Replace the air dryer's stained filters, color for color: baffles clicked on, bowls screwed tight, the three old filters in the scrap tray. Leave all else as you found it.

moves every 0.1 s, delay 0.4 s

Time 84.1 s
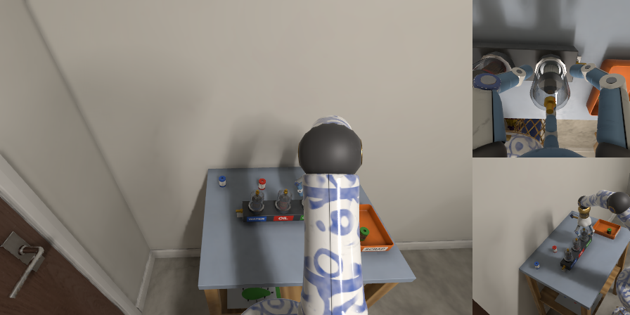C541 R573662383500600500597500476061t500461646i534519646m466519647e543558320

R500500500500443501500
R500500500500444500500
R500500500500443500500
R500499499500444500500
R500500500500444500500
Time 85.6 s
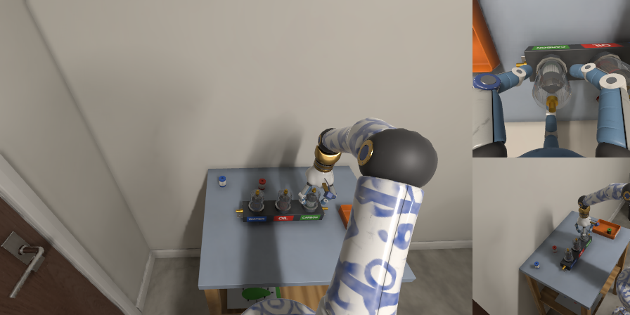C541 R573662383500600500405500531061t500461646i534519646m466519647e565557314

R500499500501443501500
R500499500500443501500
R500500500500445500500
R500500500501452500500
R500500500501463501500e516507496
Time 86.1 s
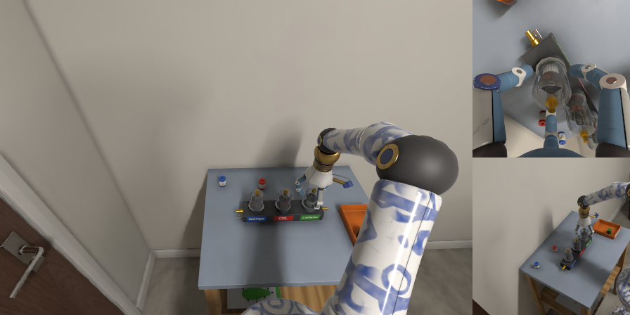C541 R573662384500600500424500435061t500461646i534519646m466519647e573560312

R500499500500479501500
hold
hold
hold
R500500500500501500500t500502500i498499500m503499500
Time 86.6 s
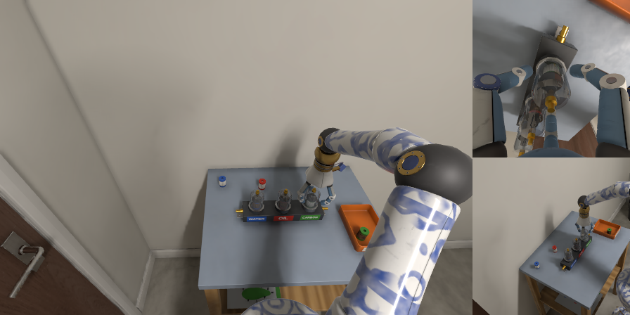C541 R573661384500600500497500400061t500461646i534519646m466519647e580563311

R500500500500502500500t500504500i496498500m505498500
hold
Rt500504500i496498500m504497500
R500500500500501500500t500504500i497498500m504497500
Rt500504501i497498501m504497500
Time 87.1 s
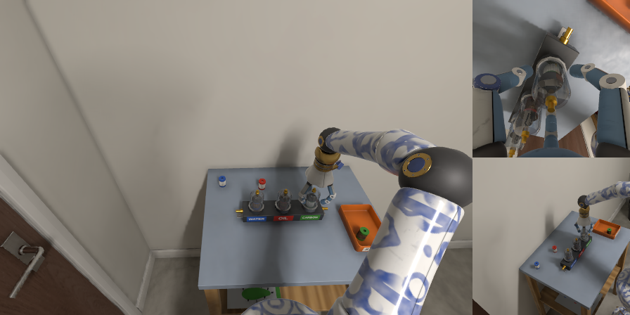C541 R573661384500600500498500400058t500463646i532518646m468518647e580563311

R500500500500501499500t500504501i497498501m500500499
Rt500499500i496498500m499500500
R500500500500502500500t500502499i498499499m502498499
R500500500500505500500t500513495i485492494m517490494
R500500500500516500500t500525490i473485486m530483485
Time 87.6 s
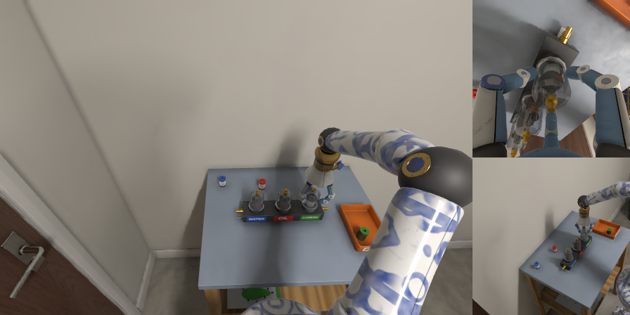C541 R573661384500600500497500400048t500468647i528516647m472516647e579563311

R500500500500528500500t500531485i465480477m537478476
R500500500500542500500i465481478m536478477
R500499499500551500500t500529486m535477477
R500499499499556500500
R500499500499557500500
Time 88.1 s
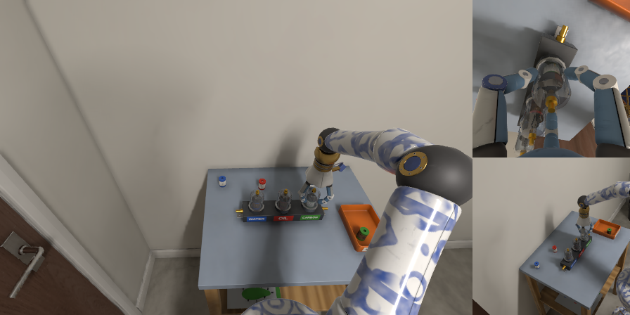C541 R573662384500600500474500403044t500471646i526514646m474517646e578562311

R500499500499557499500
R500499500500556499500
R500499500500557499500
R500499500499556500500
R500499500499557500500i465482478m534476477
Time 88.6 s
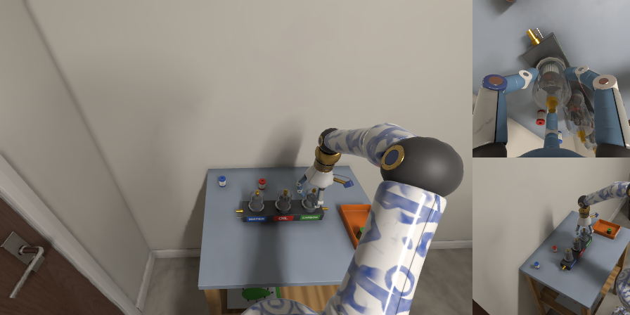C541 R573662383500600500406500466043t500471646i526514646m474517646e570559313

R500499500499557500500
R500499500500556500500
R501500500499556500500
R501499500499556500500
R501499500499556500500
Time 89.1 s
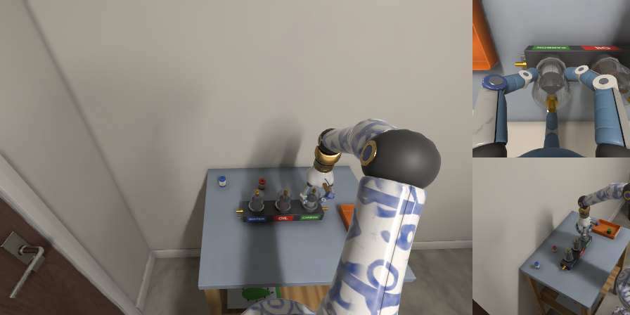C541 R572662383500600500422500563043t500471646i526514646m474516646e562557314

R501500500499557499500
R501500500499557500500
R501499500500557500500
R501499500500556500500
R501500500499556500500i464483478m534475477
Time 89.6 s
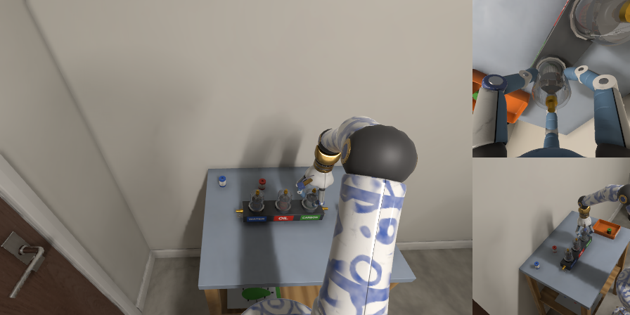C541 R572662383500600500513500599043t500471646i526514646m474516646e555556316

R501500499499556500500
R501499499499556500500
R501499499500556500500
R501500499500556500500e489502503
R501500499499557500500
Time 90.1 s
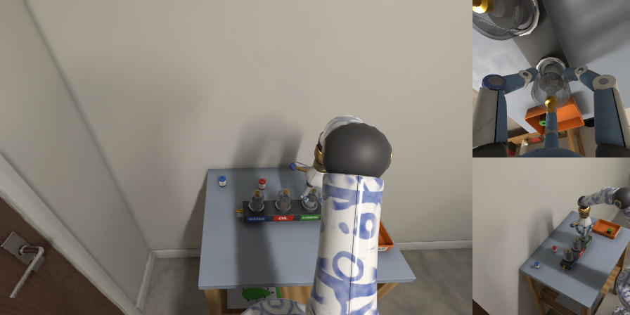C541 R572662383500600500591500541043t500471646i525514646m474515646e547557318

R500499499499556500500
R500499499499554500500
R500499499500545500500
R500499499500536500500
R500499499500526500500
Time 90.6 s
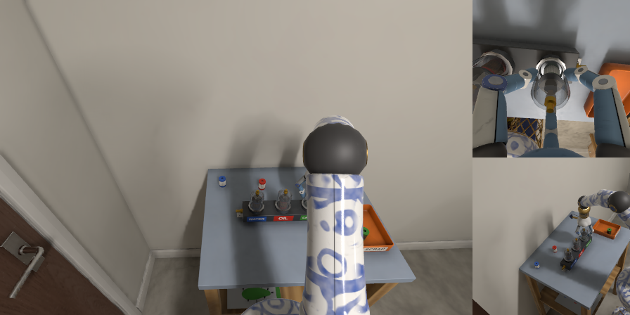C541 R572662383500600500583500444043t500471646i525515646m473515646e540559321

R500499499500520500500
R500499499500518500500
R500499499499517500500
R500499500499512500500
R500499500500508500500
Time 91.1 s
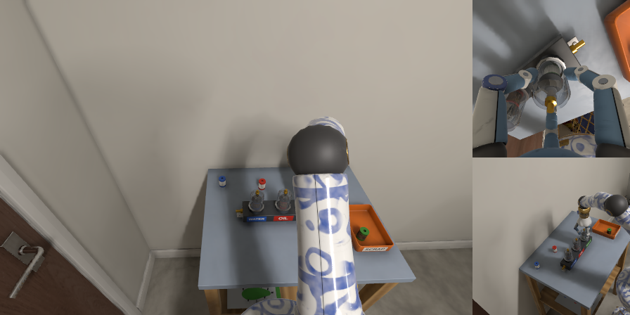C541 R572662383500600500536500407043t500471646i526514646m474516646e536560322

R500499499501507499500i463486478m532472477
R501499500500507499500
R501499500500507500500i461488479m530471477
R501499500500507500500
R500500500500499500500
